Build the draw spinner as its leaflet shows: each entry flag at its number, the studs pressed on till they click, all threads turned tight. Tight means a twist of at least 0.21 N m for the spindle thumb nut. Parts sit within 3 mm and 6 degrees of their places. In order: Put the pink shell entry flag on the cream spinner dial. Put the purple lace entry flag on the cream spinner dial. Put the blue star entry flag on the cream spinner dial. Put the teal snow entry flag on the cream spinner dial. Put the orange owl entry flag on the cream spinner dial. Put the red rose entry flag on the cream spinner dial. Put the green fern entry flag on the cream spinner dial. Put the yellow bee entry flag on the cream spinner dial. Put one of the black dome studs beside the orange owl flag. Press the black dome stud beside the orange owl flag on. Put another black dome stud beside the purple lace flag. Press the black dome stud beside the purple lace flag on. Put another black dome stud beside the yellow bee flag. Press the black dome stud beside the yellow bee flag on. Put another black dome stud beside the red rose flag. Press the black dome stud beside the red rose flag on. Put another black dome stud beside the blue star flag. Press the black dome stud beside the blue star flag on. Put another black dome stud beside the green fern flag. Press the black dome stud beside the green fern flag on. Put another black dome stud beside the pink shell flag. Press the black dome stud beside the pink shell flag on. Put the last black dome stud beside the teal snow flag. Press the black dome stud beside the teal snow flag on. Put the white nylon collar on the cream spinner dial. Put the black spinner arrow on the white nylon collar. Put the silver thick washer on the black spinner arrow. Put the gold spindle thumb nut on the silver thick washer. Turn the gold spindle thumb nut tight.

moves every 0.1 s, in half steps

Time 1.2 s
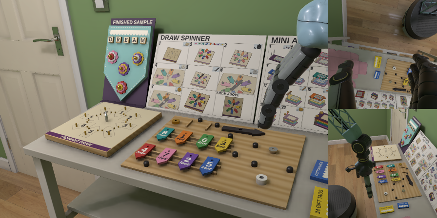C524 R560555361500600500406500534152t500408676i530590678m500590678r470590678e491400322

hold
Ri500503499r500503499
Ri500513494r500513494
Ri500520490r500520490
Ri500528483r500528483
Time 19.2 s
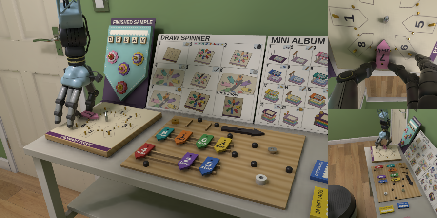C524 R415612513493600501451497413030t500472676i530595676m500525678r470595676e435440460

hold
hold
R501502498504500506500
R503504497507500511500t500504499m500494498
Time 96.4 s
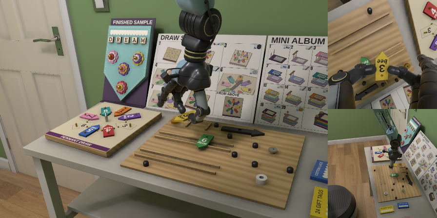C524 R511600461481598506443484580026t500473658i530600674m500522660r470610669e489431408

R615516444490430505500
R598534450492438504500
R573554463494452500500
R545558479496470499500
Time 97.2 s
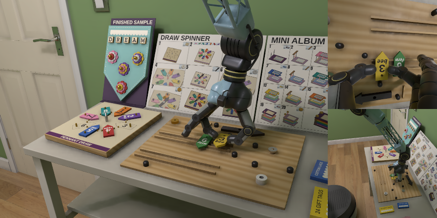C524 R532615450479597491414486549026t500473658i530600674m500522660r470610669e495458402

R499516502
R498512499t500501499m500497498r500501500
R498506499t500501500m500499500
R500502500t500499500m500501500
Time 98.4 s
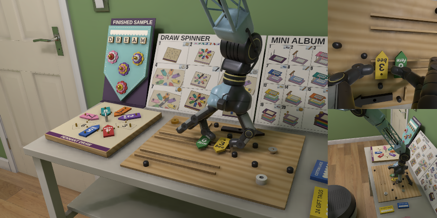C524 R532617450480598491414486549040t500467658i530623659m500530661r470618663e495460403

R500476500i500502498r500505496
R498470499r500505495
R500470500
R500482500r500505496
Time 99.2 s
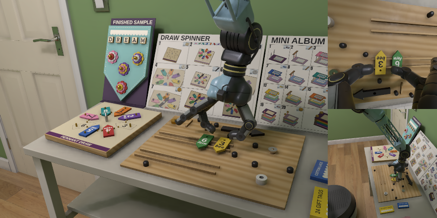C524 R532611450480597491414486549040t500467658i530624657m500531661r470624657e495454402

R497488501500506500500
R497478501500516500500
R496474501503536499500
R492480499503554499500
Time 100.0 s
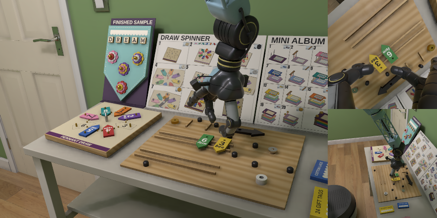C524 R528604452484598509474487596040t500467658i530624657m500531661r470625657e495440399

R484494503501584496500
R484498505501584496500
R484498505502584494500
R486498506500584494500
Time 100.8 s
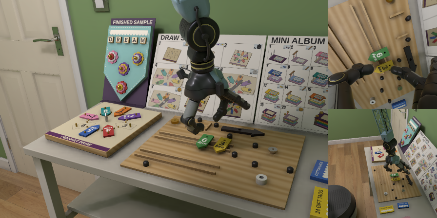C524 R523604453509599512584486553040t500467658i530624657m500531661r470625657e481428418

R485504508494582498500
R484506510494578498500
R487510508494576500500e400532609
R487514508494574500500e397548605
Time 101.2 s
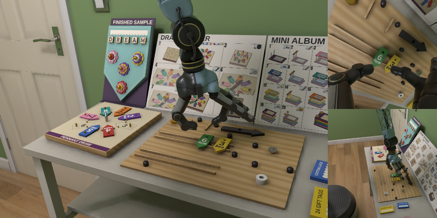C524 R520606454513599502599487497040t500467658i530624657m500531661r470625657e464431439

R488516511494570500500e404554589
R489522509494564500500
R492526506496548501500
R495528503497528501500
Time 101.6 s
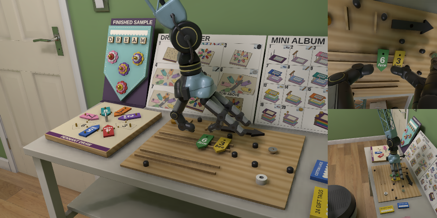C524 R518610456511599493589487456040t500467658i530624657m500531661r470625657e448443453

R497522501498514499500
hold
hold
hold
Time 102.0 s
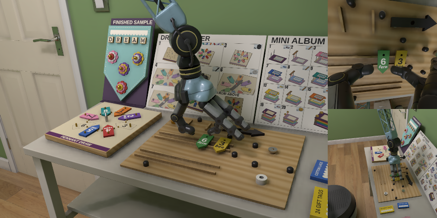C524 R518612456512599492587486453040t500467658i530624657m500531661r470625657e446447455

hold
R500490500
R500478500
R499458496
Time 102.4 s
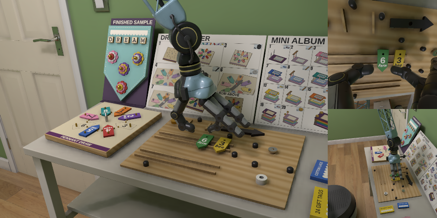C524 R518609456512599492587486453040t500467658i530624657m500531661r470625657e446445455

R497446491501500503500
R492446479504500506500
R490460467506500508500
R491482468506500508500
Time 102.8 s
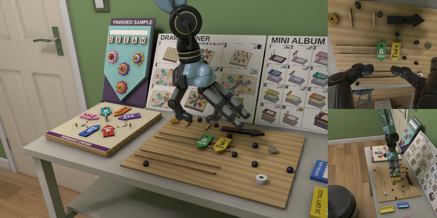C524 R516599451508600495588491453040t500467658i530624657m500531661r470625657e449433450

R494500479504498506500
R497506491
hold
hold
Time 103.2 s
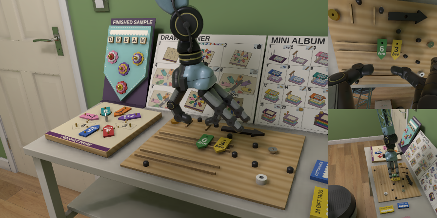C524 R516600449506600497588493454040t500467658i530624657m500531661r470625657e453430447

hold
R501500498
hold
hold
hold
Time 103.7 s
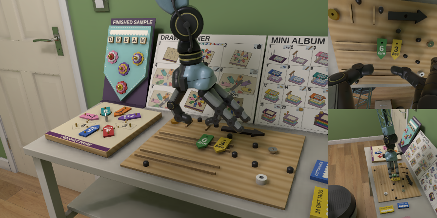C524 R516600449506600497588493454040t500467658i530624657m500531661r470625657e453430447

R503500509
R509502518499502497500
R514512530496502492500
R516526537495500490500
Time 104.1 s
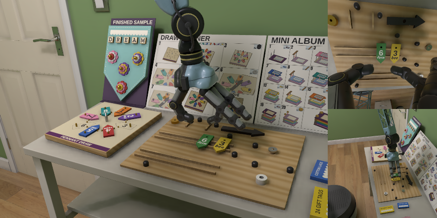C524 R518602453509599495588489453040t500467658i530624657m500531661r470625657e450434450

R512544529
R508554515497500495500
R505544504499500497500e497548510
R499526502e501524503
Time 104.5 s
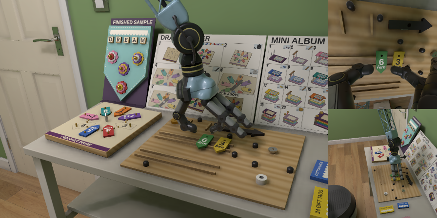C524 R520611456512599493587486453040t500467658i530624657m500531661r470625657e447446454

R500512500e503508499
R501504498e503502499
Re503500499
hold
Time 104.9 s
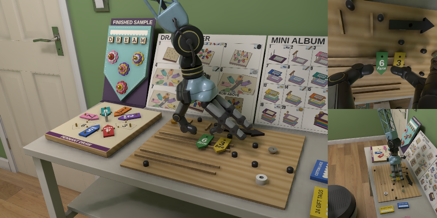C524 R520612456512599493587486453040t500467658i530624657m500531661r470625657e448447454

hold
hold
hold
R503510499504500506500
R504520499506500513500
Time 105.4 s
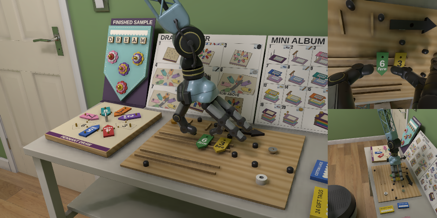C524 R520614456509599495588489453040t500467658i530624657m500531661r470625657e449447453

R505526497505500510500
R503524499
R500516500
R500512500
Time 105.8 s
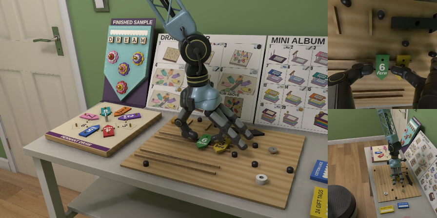C524 R520618456506600496588493453040t500467658i530624657m500531661r470625657e454451450

hold
R500504500
hold
Rt500503500m500498500
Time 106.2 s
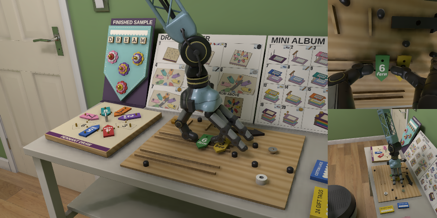C524 R520619456506600496588493453040t500467658i530624657m500530660r470625657e454452450

Rt500506500m500495500
hold
Rt500504500m500495500
Rt500503500m500495500
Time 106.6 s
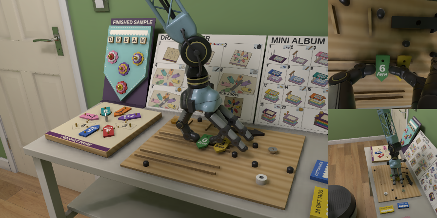C524 R520619456506600497588493453029t500472659i530624657m500524660r470625657e454452450

Rt500503500
Rt500499499m500498499r500499501
Rt500501498i500494505m500496498r500496504
Ri500493506r500493506
Rt500503499i500492506m500495499r500491507
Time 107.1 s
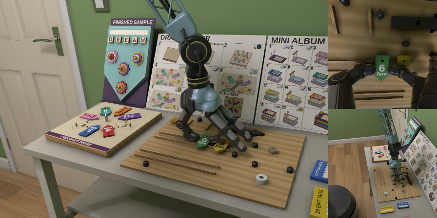C524 R520619456506600497588493453027t500472658i530620661m500523659r470621661e454452450

Rt500503499i500492506r500492506
Ri500492506r500496503
Ri500492505
Ri500492505m500496498r500501499
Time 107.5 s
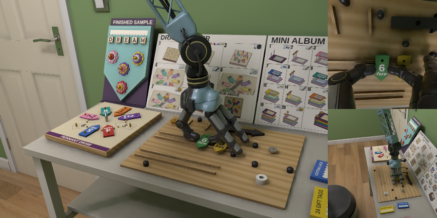C524 R520619456506600497588493453026t500473658i530611668m500522660r470610669e454452450

Ri500492505
R500500500i500492504
R500498500
R500494500
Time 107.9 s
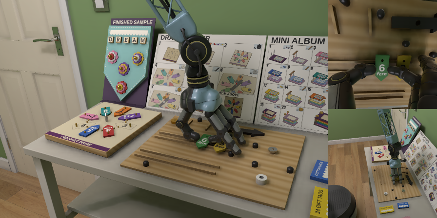C524 R520619456506600497588493453026t500473658i530600673m500522660r470606671e454451450

R500486500
R500476500
R495466503500496500500
R479450508500484500500
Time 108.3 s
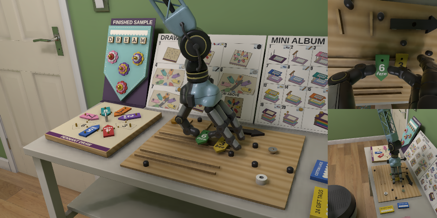C524 R520614456506600497588493454026t500473658i530600673m500522660r470606671e454447450

R453442516500470500500
R421450529500450500500
R397470538499434502500
R385488543499428502500
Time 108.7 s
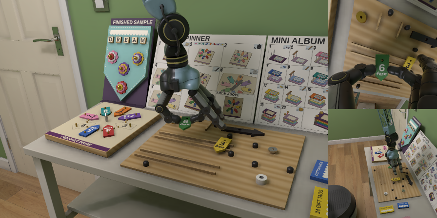C524 R504604462507600500599493487026t500473658i530600673m500522660r470606671e450431449

R385496545497426501500
R385498545498424499500
R382500546499424502500
R385500545499426502500
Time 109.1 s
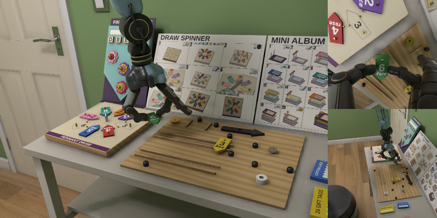C524 R479603472506600503590493543026t500473658i530600673m500522660r470606671e444424451

R387500545499426502500
R383500544499426502500
R383500544500426500500
R385500545500426500500
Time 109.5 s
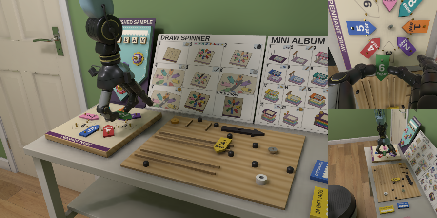C524 R454603481504600505553493585026t500473658i530600673m500522660r470606671e435421455

R385500545499426502500
R385504545499428502500
R390510542500430500500t500503499m500495498
R406522537500440500500
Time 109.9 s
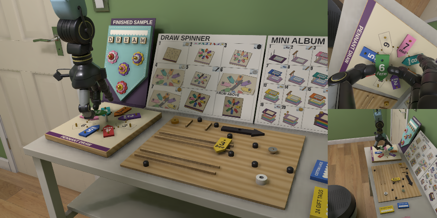C524 R429604490500600506500494600026t500473658i530600673m500522660r470606671e421422461

R430530528500454500500
R461532517500474500500
R481526507499488502500
R495512503
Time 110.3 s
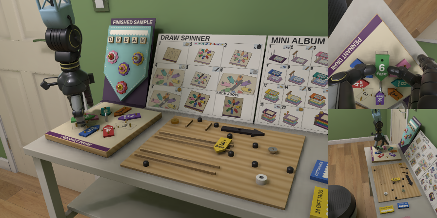C524 R419611494499600505477495597026t500473658i530600673m500522660r470606671e415428464

R501504498502500501500
R501500498
hold
hold
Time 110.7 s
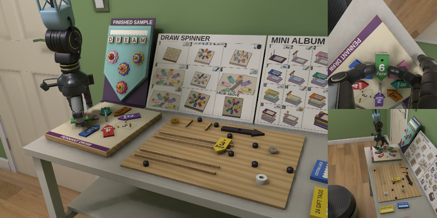C524 R418611494499600506477494597026t500473658i530600673m500522660r470606671e415429464

hold
hold
R501502498503500503500
R503504499507500504500
R503508497
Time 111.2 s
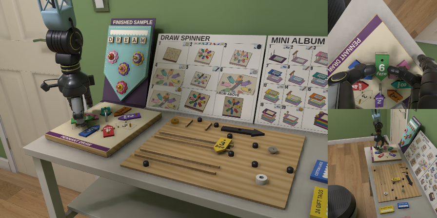C524 R419612494497600508477491597026t500473658i530600673m500522660r470606671e419429463

R500510500
R497510501
R500508500
R503504499
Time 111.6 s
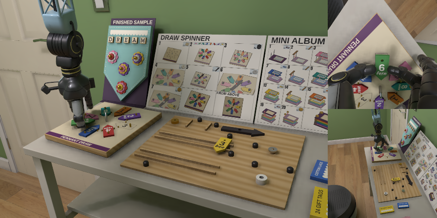C524 R418614494497600509477490597026t500473658i530600673m500522660r470606671e420431463

hold
hold
hold
hold
R500502500t500502500m500497499r500502498
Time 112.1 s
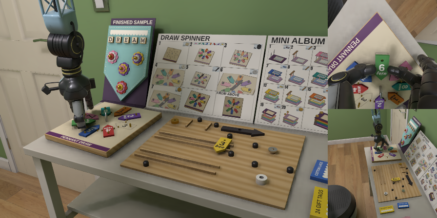C524 R419614494497600509477490597026t500473658i530600673m500522660r470606671e421431463

R500506500t500501500m500499500r500501500
R500506500t500499500m500501500
R500504500r500502499
Rt500498500m500502500
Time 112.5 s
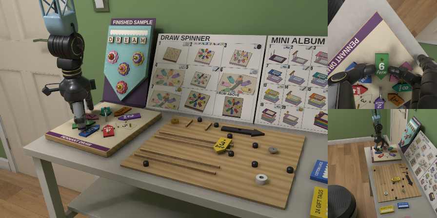C524 R419615494497600509477490597027t500472658i530600673m500523660r470607671e421432464

R500496500t500497500i500505498m500504500r500503498
R500484500t500494500i500513493m500507500r500510493
R501472498500498500500t500496500i500515491r500514490
R506448496500496500500i500516489m500504500r500513490
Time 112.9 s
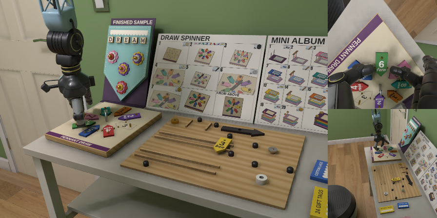C524 R419611494497600509476490597038t500468658i530613666m500529660r470617664e421429463

R517430493500490500500i500512491r500506495
R548432480498468499500i500508493r500505496
R578450466496450499500i500505496r500504496
R588474461497444497500r500504496
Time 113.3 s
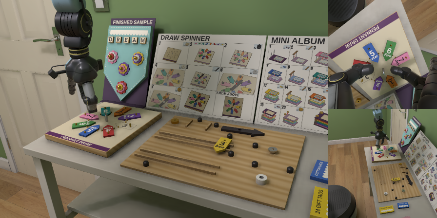C524 R431598489496600507451492587040t500467658i530624657m500530660r470622659e429417456

R579492464499450497500e565494466
R556500476498464499500e548500475
R534500486498478499500e530502484
R517500493499490497500e513500494
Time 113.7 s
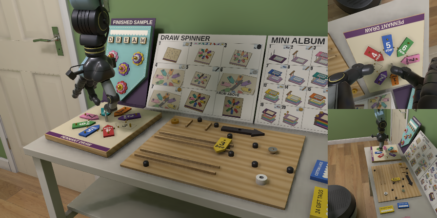C524 R441598484495600505431493572040t500467658i530625657m500530660r470624657e440416450

Re503500499
R500500500500500500500
R500500500
hold
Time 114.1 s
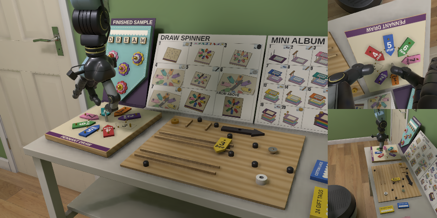C524 R442598484495600505431493572040t500467658i530625657m500530660r470624657e442417449

R503500499m500501500
R512500495500498500500
R530500491
R559500481500494500500e539504477
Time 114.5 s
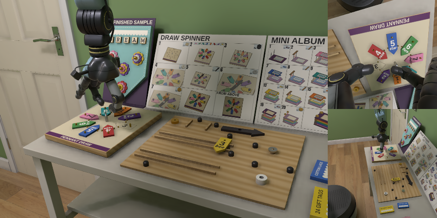C524 R446598483495600505430493571041t500467658i530625657m500531660r470624657e444417448

R583500472500492500500
R604502464500490500500
R620502461500488500500
R627502459500488500500
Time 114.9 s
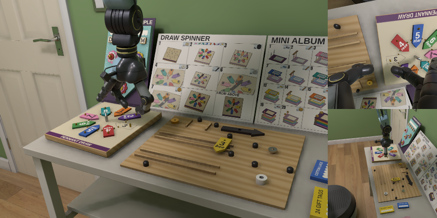C524 R469598476495600504424493565041t500467658i530625657m500531660r470624657e460419438

R626500461500488500500
R624500460500488500500
R622500460500490500500
R625502458500490500500
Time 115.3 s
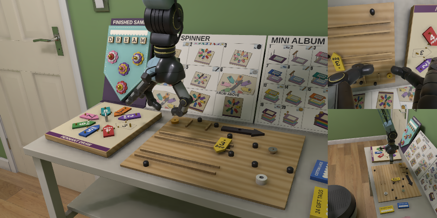C524 R496598467494600504419493558041t500467658i530625657m500531660r470624657e478423421

R624502460501488498500
R624502460501488498500
R622500461500488500500
R608502463500490500500
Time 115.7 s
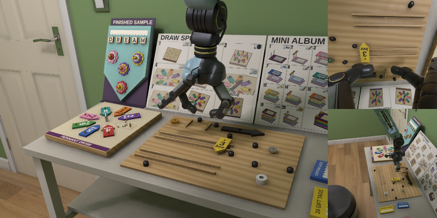C524 R523598459493600503414493550041t500467658i530625657m500531660r470624657e491432405

R594504469501492498500
R565506481501494498500
R540506488
R516504495501498498500
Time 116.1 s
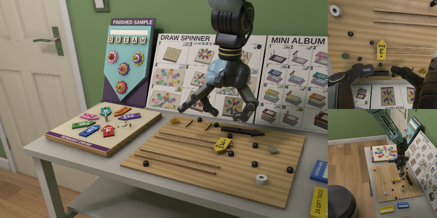C524 R536600455493600503412493547041t500467658i530625657m500531660r470624657e496439397

R504502499
hold
hold
hold
hold
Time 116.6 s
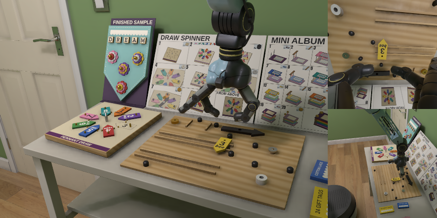C524 R536600455494600503412493546041t500467658i530625657m500531660r470624657e496439397

hold
R494498494
R488502486499502497500
R484514478497504495500
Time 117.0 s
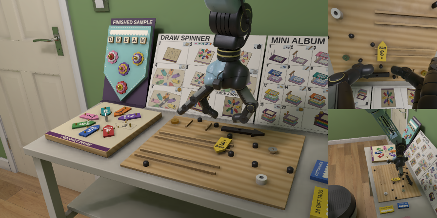C524 R534601453495600503412495547041t500467658i530625657m500531660r470624657e496438397

R480530477496504492500
R484546484
R492552491
R499542496
